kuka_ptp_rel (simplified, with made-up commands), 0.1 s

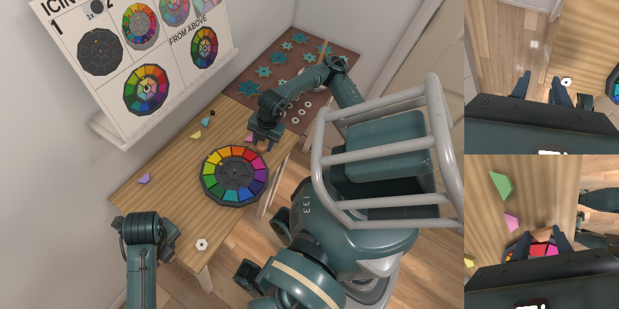R joints 90 46 -78 126 -83 99 -16, 348 -148 44, 0 0 -100, -99 -12 0, 44. L joints 95 75 -74 122 103 -107 47, 349 321 97, 1 0 -100, -3 -100 0, 43. Torso joints 243. Base. Camera 123 359 819, 31 -45 -84, -80 -59 2

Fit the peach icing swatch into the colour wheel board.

R: PTP_REL {A1 0.38, A2 -3.25, A3 0.07, A4 -2.41, A5 -0.01, A6 0.36, A7 -2.34}
R: GRIP(41.5)
